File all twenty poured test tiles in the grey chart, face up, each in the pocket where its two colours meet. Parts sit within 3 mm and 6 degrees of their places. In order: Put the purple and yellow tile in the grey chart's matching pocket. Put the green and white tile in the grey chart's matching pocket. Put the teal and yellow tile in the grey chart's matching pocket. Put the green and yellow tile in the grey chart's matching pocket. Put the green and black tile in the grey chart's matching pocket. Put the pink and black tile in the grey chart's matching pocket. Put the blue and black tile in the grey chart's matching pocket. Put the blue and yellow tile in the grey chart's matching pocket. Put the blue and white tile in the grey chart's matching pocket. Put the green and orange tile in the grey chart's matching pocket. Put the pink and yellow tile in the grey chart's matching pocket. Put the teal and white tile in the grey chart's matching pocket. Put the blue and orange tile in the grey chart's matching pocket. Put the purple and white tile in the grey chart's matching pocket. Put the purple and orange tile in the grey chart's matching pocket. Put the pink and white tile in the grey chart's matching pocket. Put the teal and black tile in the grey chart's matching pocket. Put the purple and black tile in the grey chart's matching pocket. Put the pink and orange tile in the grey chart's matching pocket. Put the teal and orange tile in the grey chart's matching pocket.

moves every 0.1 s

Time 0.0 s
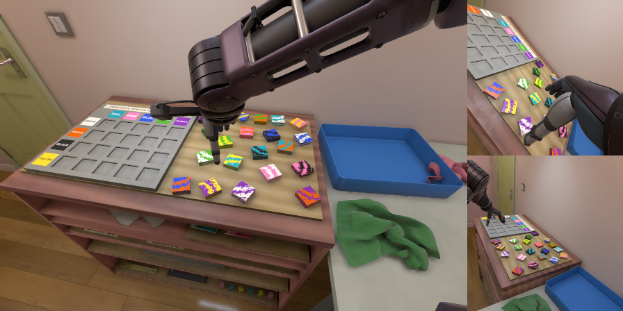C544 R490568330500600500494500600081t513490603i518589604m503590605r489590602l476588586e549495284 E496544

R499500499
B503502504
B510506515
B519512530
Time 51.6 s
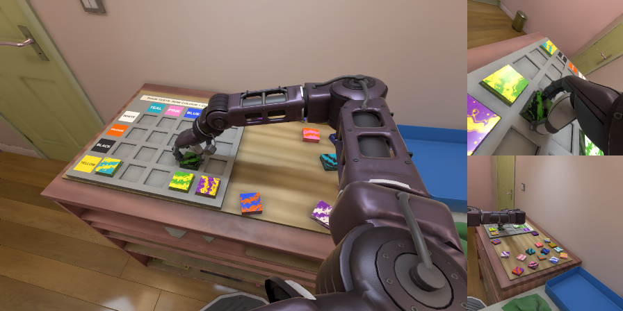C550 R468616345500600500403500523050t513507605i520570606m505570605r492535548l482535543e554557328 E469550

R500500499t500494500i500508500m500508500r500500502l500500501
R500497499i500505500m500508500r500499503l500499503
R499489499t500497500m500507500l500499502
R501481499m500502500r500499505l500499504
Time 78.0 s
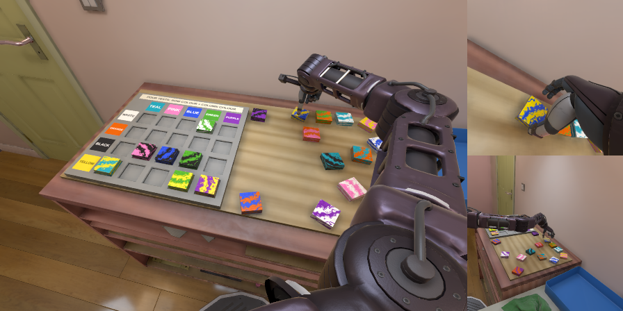C550 R560611400500600500549500587061t513502604i520576605m505576605r492534555l482533550e575557317 E469550

hold
R500499499500500500500
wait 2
R499506498
R499513498
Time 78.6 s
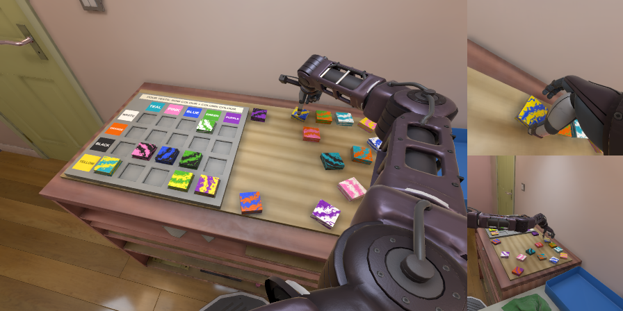C550 R561611400500600500549500587061t513502604i520576605m505576605r492534555l482533550e575558317 E469550

R500517498
R500514499
hold
hold
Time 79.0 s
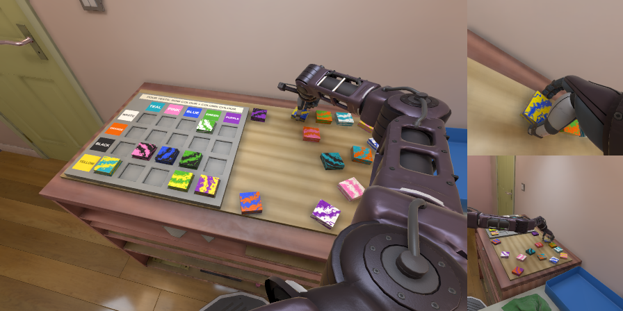C550 R561617400500600500549500587061t513502604i520576605m505576605r492534555l482533550e574560317 E469550

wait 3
R500499499
hold
hold
R500500498t500513500i500488500m500488500
R500501498
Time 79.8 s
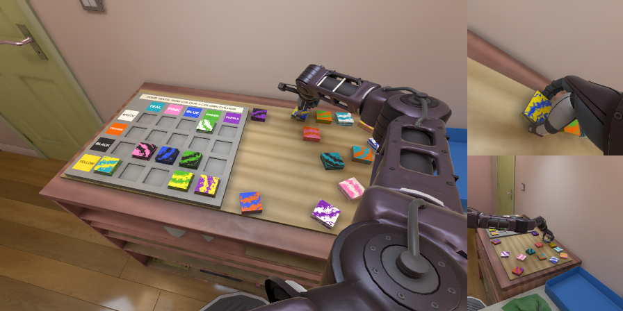C550 R561617400500600500549500587050t513507605i520570605m505570605r492534555l482533550e574560317 E469550

Rt500512500i500488500m500488500
Rt500503500i500499500m500499500
R499500499t500510499i499497499m500497499r500500499l500500499
Rt501518498i499493499m500494498r500500497l501500498
R499497499t501519497i499491499m500491498
R500492499t501520497i499490499m500490498l501500498e501494500
